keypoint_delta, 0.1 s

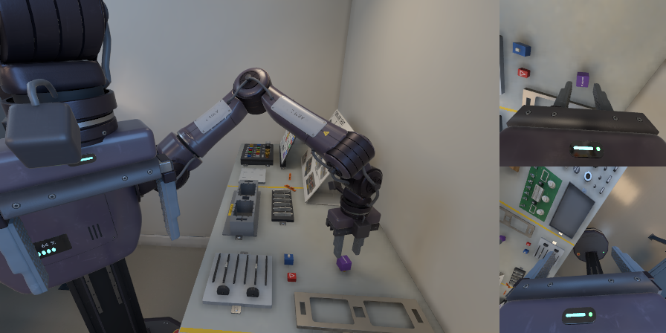R -142 181 193, 0 100 0, -83 0 -56, 110. L 237 469 482, 0 100 0, 98 0 19, 41. Base. Camera 536, -1 43 90, 100 2 0

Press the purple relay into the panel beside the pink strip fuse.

R500500499 L500500500500500501500500500 B500500500
